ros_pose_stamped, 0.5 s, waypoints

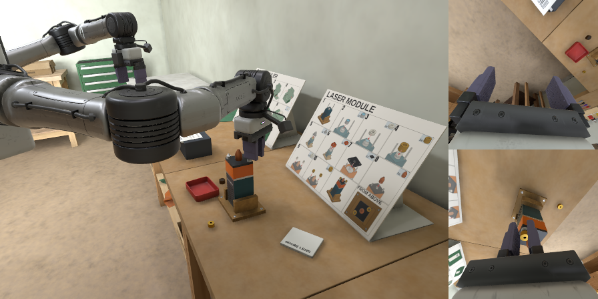R 440 -575 179, 0 0 -100, -100 0 0, 17. L 441 -81 330, 0 0 -100, 0 -100 0, 94. Base. Camera -127 -963 495, 69 60 -40, 63 -77 -6
right_pose: {position: {x: 0.4400, y: -0.5754, z: 0.1794}, orientation: {x: -0.708, y: 0.706, z: -0.001, w: 0.002}}
right_gripper: {position: 0.0170}
left_pose: {position: {x: 0.4412, y: -0.0809, z: 0.3304}, orientation: {x: 1.000, y: 0.000, z: 0.000, w: 0.000}}
left_gripper: {position: 0.0940}
base: {forward: 0.0000, left: 0.0000, turn_left: 0.000}

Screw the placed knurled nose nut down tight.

right_pose: {position: {x: 0.4295, y: -0.5702, z: 0.1784}, orientation: {x: -0.383, y: 0.924, z: -0.001, w: 0.000}}
right_gripper: {position: 0.0320}
left_pose: {position: {x: 0.4413, y: -0.0804, z: 0.3304}, orientation: {x: 1.000, y: 0.000, z: 0.000, w: 0.000}}
base: {forward: 0.0000, left: 0.0001, turn_left: 0.000}
